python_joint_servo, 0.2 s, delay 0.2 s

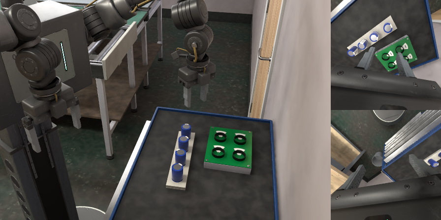R joints 125 22 -91 132 -75 31 -156, 366 -127 263, 0 0 -100, 0 100 0, 110. L joints 129 38 -127 114 -68 23 144, 485 303 198, 0 0 -100, 28 96 0, 54. Torso joints 841. Base. Camera 999 -460 799, -53 63 -57, 77 64 -1
right.servo_j([2.174, 0.380, -1.596, 2.308, -1.317, 0.545, -2.719])
right.gripper.move(0.110)
left.servo_j([2.245, 0.665, -2.217, 1.986, -1.186, 0.394, 2.510])
left.gripper.move(0.054)
torso.move(0.841)
base.move(0.000, 0.000, 0.000)

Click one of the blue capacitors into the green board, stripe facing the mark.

right.servo_j([2.177, 0.382, -1.595, 2.307, -1.318, 0.548, -2.722])
left.servo_j([2.068, 0.746, -2.196, 2.123, -1.157, 0.168, 2.460])
torso.move(0.839)
